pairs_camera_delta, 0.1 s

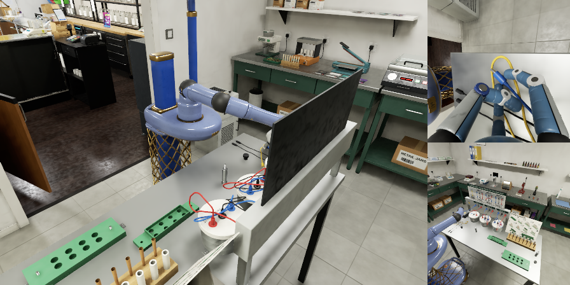R 303 13 1491, -17 39 90, 20 91 -36, 29, tips 0 28 102, 17 9 146, -17 10 147. Base. Camera 794, 2 -86 -51

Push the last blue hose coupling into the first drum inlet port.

position x=+2 y=+3 z=-4 rotation rx=-0.1 ry=+0.0 rz=+0.0 grip=+1 thumb thumb_x=+0 thumb_y=+0 thumb_z=+0 index index_x=+0 index_y=+1 index_z=+0 middle middle_x=-1 middle_y=+0 middle_z=+0 | base forward=+0 left=+0 turn_left=+0.0
